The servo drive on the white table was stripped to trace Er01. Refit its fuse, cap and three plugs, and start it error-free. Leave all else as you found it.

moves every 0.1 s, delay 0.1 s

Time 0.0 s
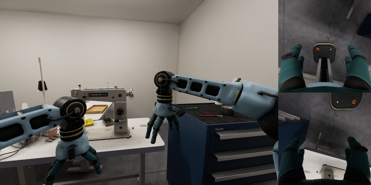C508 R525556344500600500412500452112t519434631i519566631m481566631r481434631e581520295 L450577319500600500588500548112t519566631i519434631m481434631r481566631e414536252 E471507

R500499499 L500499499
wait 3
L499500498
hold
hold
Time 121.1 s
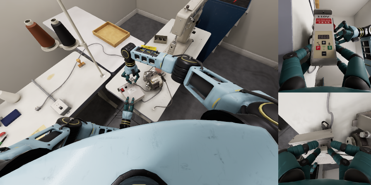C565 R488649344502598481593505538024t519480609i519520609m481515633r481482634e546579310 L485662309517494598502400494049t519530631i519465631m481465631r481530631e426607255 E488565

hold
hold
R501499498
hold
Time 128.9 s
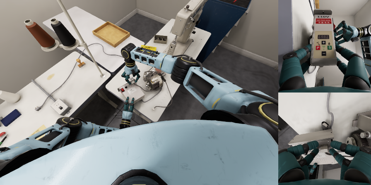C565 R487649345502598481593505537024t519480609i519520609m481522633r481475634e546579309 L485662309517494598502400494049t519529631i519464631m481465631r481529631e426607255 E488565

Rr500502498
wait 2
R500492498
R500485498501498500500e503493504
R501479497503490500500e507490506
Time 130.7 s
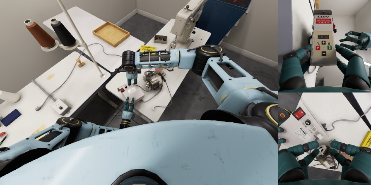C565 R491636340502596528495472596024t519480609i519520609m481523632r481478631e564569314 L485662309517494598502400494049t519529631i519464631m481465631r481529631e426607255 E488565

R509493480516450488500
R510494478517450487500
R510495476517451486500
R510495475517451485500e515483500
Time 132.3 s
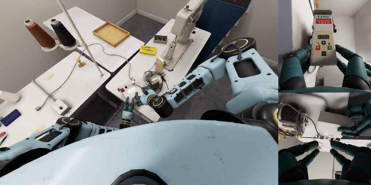C565 R504634310464571561428520434024t519480609i519520609m481523632r481478631e584563311 L485662310517494598502400494049t519529631i519464631m481465631r481529631e425607255 E488565

R519510474525462470500e529526473
R519511476526462469500e530524470
R520512477526463468500e530521468
R519513480527464468500e529519466
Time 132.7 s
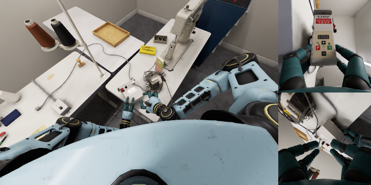C565 R510637302460567563470556422024t519480609i519520609m481523632r481478631e593572303 L485662310517494598502400494049t519529631i519464631m481465631r481529631e425607255 E488565

R519514482527465468500e528516464
R519515484528466468500e527514463
R519515486528466467500e526510463
R518515488529467467500e524508464
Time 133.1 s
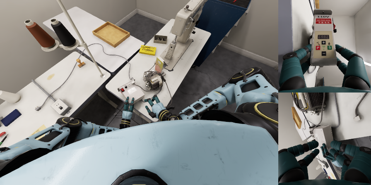C565 R516641297458562566521577440024t519480609i519520609m481523632r481478631e601577292 L485662310517494598502400494049t519529631i519464631m481465631r481529631e425607255 E488565

R518516490530467467500e519504471
R517516492530467467500e515501476
R515515493531468467500e511500483
R514514494531469467500e509500485
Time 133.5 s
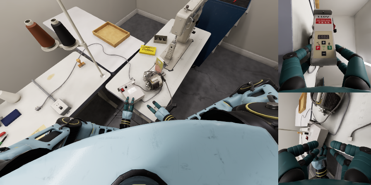C565 R521646294455557569563575479024t519480609i519520609m481523632r481478631e608579283 L485662310517494598502400494049t519529631i519464631m481465631r481529631e425607255 E488565

R512513495532469467500e506500490
R511512496532469468500e505499492
R510512497533469468500e505499492
R509511498533470469500
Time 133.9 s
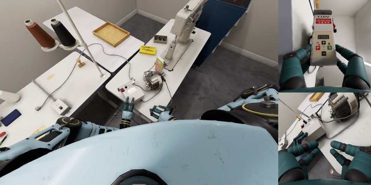C565 R526650293449549571585543531024t519480609i519520609m481523632r481478631e610579278 L485662310517494598502400494049t519529631i519464631m481465631r481529631e425607255 E488565

R508510498532471470500
R506507499523479478500
R503504498514488487500
hold
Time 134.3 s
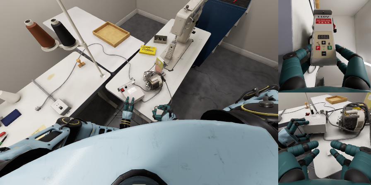C565 R528653293443543570579506561024t519480609i519520609m481523632r481478631e611579277 L485662310517494598502400494049t519529631i519464631m481465631r481529631e425607255 E488565

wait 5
R499500499
hold
hold
R499499499
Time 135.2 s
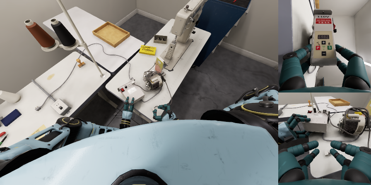C565 R528654293442542570577499564024t519480609i519520609m481523632r481478631e611579277 L485662310517494598502400494049t519529631i519464631m481465631r481529631e425607255 E488565

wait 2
R501506499508492492500
R503513499516485485500
R503519499516485485500
R502520499
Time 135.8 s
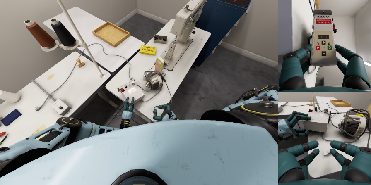C565 R528655293440541569573491568024t519480609i519520609m481523632r481478631e611579278 L485662310517494598502400494049t519529631i519464631m481465631r481529631e425607255 E488565

R501515498
R500508498
hold
hold
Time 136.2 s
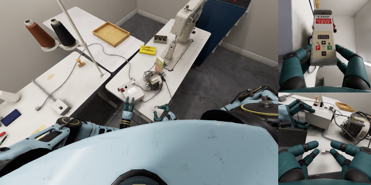C565 R529660293438540568565479573024t519480609i519520609m481523632r481478631e609582278 L485662310517494598502400494049t519529631i519464631m481465631r481529631e425607255 E488565

hold
Rm500496500r500501500
hold
hold
hold
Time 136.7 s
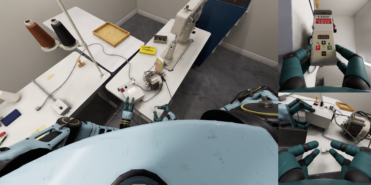C565 R529661293438540568565479573024t519480609i519520609m481520632r481478631e609582278 L485662310517494598502400494049t519529631i519464631m481465631r481529631e425607255 E488565

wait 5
R498504501501500499500
R496508503501501498500
R494512504
R494513505501501497500
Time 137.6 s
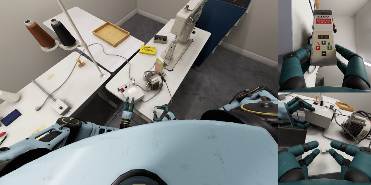C565 R528662294439540568565478572024t519480609i519520609m481519632r481478631e608583279 L485662310517494598502400494049t519529631i519464631m481465631r481529631e425607255 E488565

R494514505
R494513506501501497500
R495512505
R495511504
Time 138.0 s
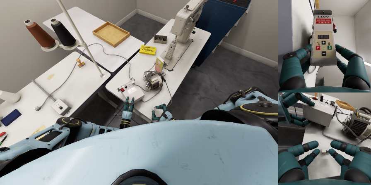C565 R527666296440541569566476571024t519480609i519520609m481519632r481478631e605586279 L485662310517494598502400494049t519529631i519464631m481465631r481529631e425607255 E488565

R496510503
R496508502
R497506501
hold
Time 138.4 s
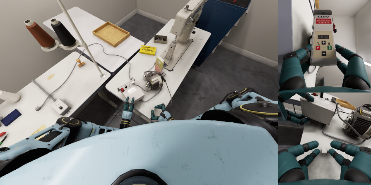C565 R526670297441541569566475571024t519480609i519520609m481519632r481478631e603588280 L485662310517494598502400494049t519529631i519464631m481465631r481529631e425607255 E488565

R499501500
hold
hold
hold
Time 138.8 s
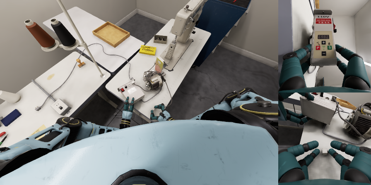C565 R525670297441541569566475571024t519480609i519520609m481519631r481478631e602589280 L485662310517494598502400494049t519529631i519464631m481465631r481529631e425607255 E488565

hold
Rm500494500r500505501
hold
Rm500493500r500506501
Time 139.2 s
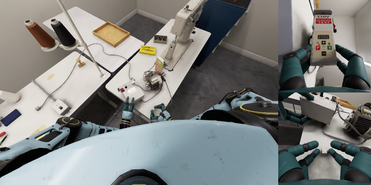C565 R525670298441541569566475571024t519480609i519520609m481517632r481480632e602589280 L485662310517494598502400494049t519529631i519464631m481465631r481529631e425607255 E488565

Rm500493499r500507500
Rr500507500
Rm500493499r500508499
Rm500492498r500508498
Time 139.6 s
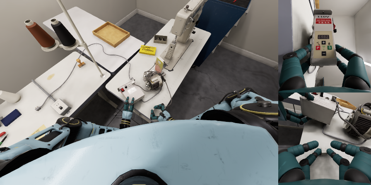C565 R525670298441541569566475571024t519480609i519520609m481513632r481484633e602589280 L485662310517494598502400494049t519529631i519464631m481465631r481529631e425607255 E488565

Rm500491498r500508498
Rm500490497
Rm500488496
Rm500488495
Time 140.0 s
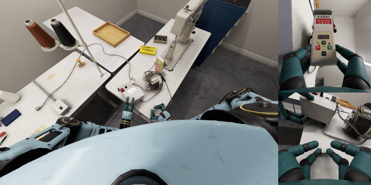C565 R525670298441541569566475571024t519480609i519520609m481512633r481484634e602589280 L485662310517494598502400494049t519529631i519464631m481465631r481529631e425607255 E488565

Rm500488495
hold
hold
hold
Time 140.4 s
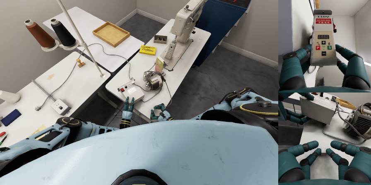C565 R525670298441541569566475571024t519480609i519520609m481511632r481483634e602589280 L485662310517494598502400494049t519529631i519464631m481465631r481529631e425607255 E488565

hold
hold
R499492499
R499484499499500501500
R498477500494501505500e511483504
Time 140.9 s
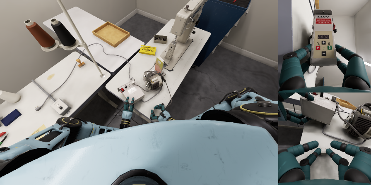C565 R525669298441541569566475571024t519480609i519520609m481510632r481483634e602589280 L485662310517494598502400494049t519529631i519464631m481465631r481529631e425607255 E488565

R497475501488502509500
R497476503483503513500
R496478504480504514500
R495479505479504515500 Lt500480493i501537489
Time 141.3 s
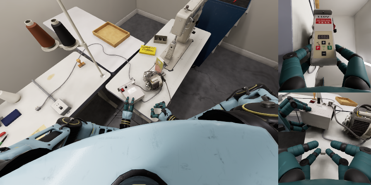C565 R525663298438545565569490572024t519480609i519520609m481510632r481483634e606583281 L485662310517494598502400494049t519529631i519464631m481465631r481529631e425607255 E488565

R494480506479503515500
R493480507479503515500
R492480508478502515500
R490480511478502514500
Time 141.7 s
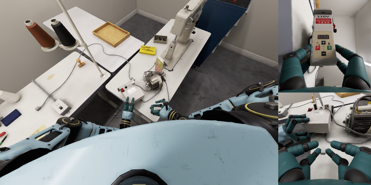C565 R523657300433548557571517568024t519480609i519520609m481510632r481483634e611576281 L485662310517494598502400494049t519529630i519464631m481464631r481529630e425607255 E488565

R488480513477501514500
R486481515477500513500
R484481517477500512500
R482482520476499510500
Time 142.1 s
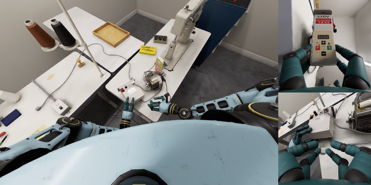C565 R519651304427551545567544560024t519480609i519520609m481510632r481483634e614570280 L485662310517494598502400494049t519529630i519464631m481464631r481529630e425607255 E488565

R481482523475498509500
R479483525475498506500
R477484527474498504500
R474485528474498501500
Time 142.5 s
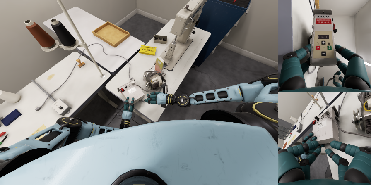C565 R513646311421554530562564546024t519480609i519520609m481510632r481483634e614567283 L485662310517494598502400494049t519529630i519464631m481464631r481529630e425607255 E488565

R473486528474498499500
R473487528475499496500
R475490528475500492500
R477492528476502489500
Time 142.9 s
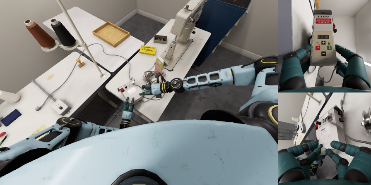C565 R505643320421560513561574528024t519480609i519520609m481510632r481483634e606561295 L485662310517494598502400494049t519529630i519464631m481464631r481529630e425607255 E488565

R479493527477503487500
R480494525479505486500
R481495522480507485500
R482497520481508484500
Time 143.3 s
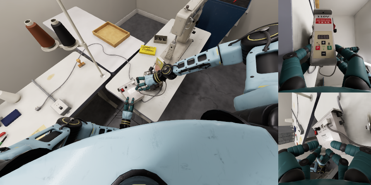C565 R499641327430571498571570508024t519480609i519520609m481510632r481483634e591550309 L485662309517494598502400494049t519529630i519464631m481464631r481529630e426607255 E488565

R483498518481509483500e445476519
R484499516482510483500e450483514
R485500514483511483500e455489510
R487501512483512483500e461495507
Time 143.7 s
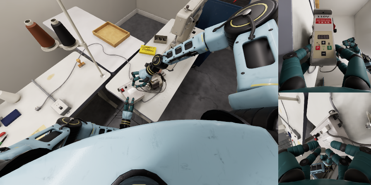C565 R494641333442581488581557487024t519480609i519520609m481510632r481483634e575541315 L485662309517494598502400494049t519529630i519464631m481464631r481529630e426607255 E488565

R489502510484513483500e464502506
R490502508485514483500e470505504
R491503507485515483500e473510503
R492503506486515483500e475512502
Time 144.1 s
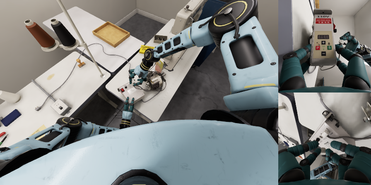C565 R491642337455587480587538467024t519480609i519520609m481510632r481483634e564541317 L485662309517494598502400494049t519529630i519464631m481464631r481529630e426607255 E488565

R494503505486516484500e478516502
R495504504486516484500e480518501
R495504504486516484500e482523499
R495505503486516484500e480526499
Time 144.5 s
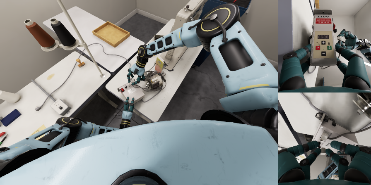C565 R489643338466590473584516449024t519480609i519520609m481510632r481483634e557544318 L485662309517494598502400494049t519529630i519464631m481464631r481529630e426607255 E488565

R496506503487516484500e480529498
R497510502490513487500e482529497
R498513501493510490500e484526496
R499511499
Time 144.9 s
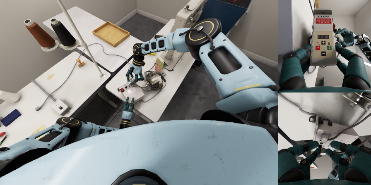C565 R488646340476591465576495435024t519480609i519520609m481510632r481483634e551552318 L485662309517494598502400494049t519529630i519464631m481464631r481529630e426607255 E488565

hold
R500502498
hold
hold
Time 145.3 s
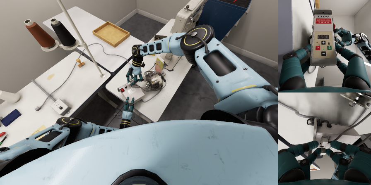C565 R488648340478591464574491433024t519480609i519520609m481510632r481483634e549556317 L485662309517494598502400494049t519529630i519464631m481464631r481529630e426607255 E488565

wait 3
R501498499
hold
hold
Lt500481495i501537489r501468487
hold
R500499498
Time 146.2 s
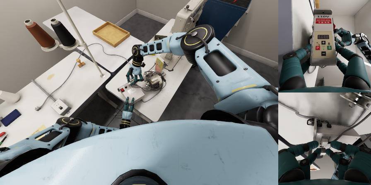C565 R488648340478591464574491433024t519480609i519520609m481510632r481483634e549556317 L485662309517494598502400494049t519529630i519464631m481464631r481529631e426607255 E488565

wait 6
R501501497507505500500e511495502
R500503496512508500500e519490502
R500502495512508500500e518489502
Re511495501
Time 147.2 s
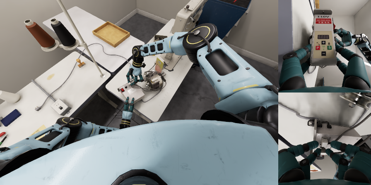C565 R489649340477592469571494430024t519480609i519520609m481510632r481483634e552555317 L485662309517494598502400494049t519529630i519464631m481464631r481529631e426607254 E488565

R500499497504503500500
R499499498
hold
hold
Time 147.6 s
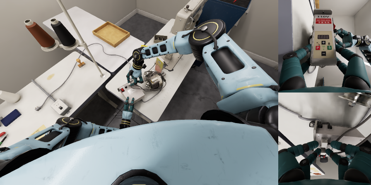C565 R488649339476594477568500427024t519480609i519520609m481510632r481483634e554553318 L485662309517494598502400494049t519529630i519464631m481464631r481529631e425607255 E488565

hold
hold
hold
hold
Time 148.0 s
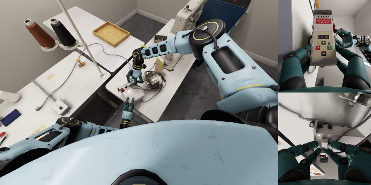C565 R488649339476594477568500426024t519480609i519520609m481510632r481483634e554553318 L485662309517494598502400494049t519529630i519464631m481464631r481529631e425607255 E488565

R500499498500500501500
R501500499498500504500
R502502499496500507500
R502502500
R501502499
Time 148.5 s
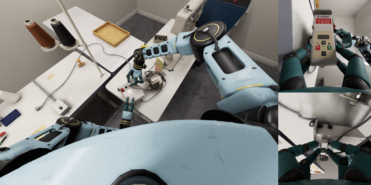C565 R488650339472593475568501427024t519480609i519520609m481510632r481483634e556554318 L485662309517494598502400494049t519529630i519464631m481464631r481529631e426607255 E488565

R500501499499500502500
R500502498
R500502499
R500502499
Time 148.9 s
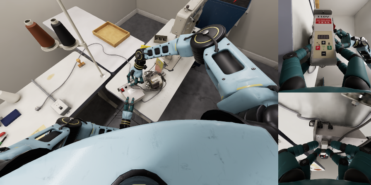C565 R488650340470591473568501427024t519480609i519520609m481510632r481483634e557556317 L485662309517494598502400494049t519529630i519464631m481464631r481529631e425607255 E488565

hold
hold
hold
hold
R500499498
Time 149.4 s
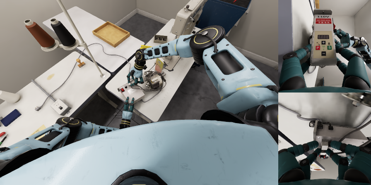C565 R488651340469591473568501427024t519480609i519520609m481510632r481483634e557557317 L485662309517494598502400494049t519529630i519464631m481464631r481529631e426607255 E488565

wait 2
R500501498
R500504498
R500505498
R500505499
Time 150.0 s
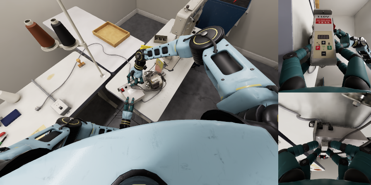C565 R488652340469591473568501427024t519480609i519520609m481510632r481483634e557557317 L485662309517494598502400494049t519529630i519464631m481464631r481529631e425607255 E488565

hold
R500503498
hold
R500501498
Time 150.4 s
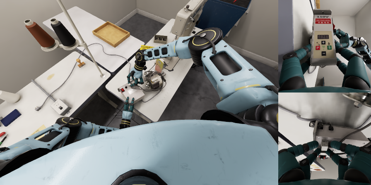C565 R488653340469591473568501426024t519480609i519520609m481509631r481482634e556558317 L485662309517495598502400495049t519529631i519464631m481464631r481529631e425607255 E488565

R500499498
R500496498
R500494498
R500493498
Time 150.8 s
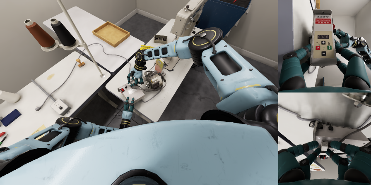C565 R488652340469591473568501426024t519480609i519520609m481509631r481482634e556558317 L485662309517495598502400495049t519529631i519464631m481464631r481529631e425607255 E488565

R500494498
hold
hold
hold
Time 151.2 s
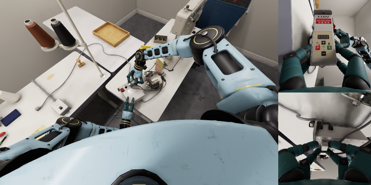C565 R488651340470591473568501427024t519480609i519520609m481510632r481482634e557557317 L485662309517494598502400494049t519529631i519464631m481464631r481529630e425607255 E488565

hold
hold
hold
Rm500507500r500498500
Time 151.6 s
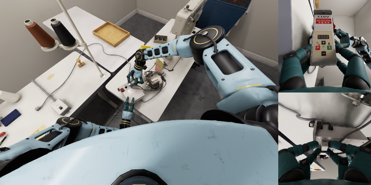C565 R488651340470591473568501427024t519480609i519520609m481510632r481482634e557557317 L485662309517494598502400493049t519529631i519464631m481464631r481529630e426607255 E488565

Rm500505499r500497500
Rm500505499r500495500
Rm500506499r500497500
Rm500507500r500499499
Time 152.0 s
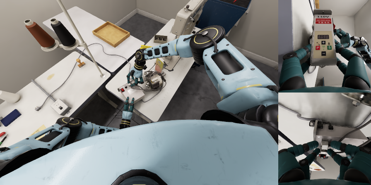C565 R488651340469591473568501427024t519480609i519520609m481514631r481479634e557557317 L485662309517494598502400494049t519529631i519464631m481464631r481529630e426607255 E488565

Rr500500498
Rr500499498
Rr500500498
hold
hold
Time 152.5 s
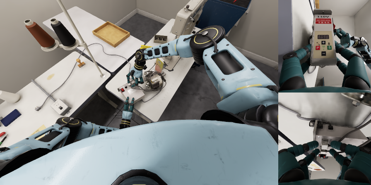C565 R488651340469591473568501427024t519480609i519520609m481521631r481479632e557557317 L485662309517494598502400494049t519529631i519464631m481464631r481529630e425607255 E488565

hold
Re505510498
Re508516497
Re512522495
R501491499e513516496
R501480499e514504498
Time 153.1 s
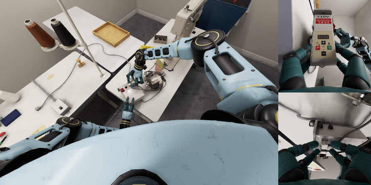C565 R488651339470591473568501427024t519480609i519520609m481521631r481479632e559561317 L485662309517494598502400494049t519529631i519464631m481464631r481529630e426607255 E488565

R502468500498505502500
R504462500495512506500
R507461500491523511500 L502492502500500505500
R510464500487534516500 L504486505497500512500
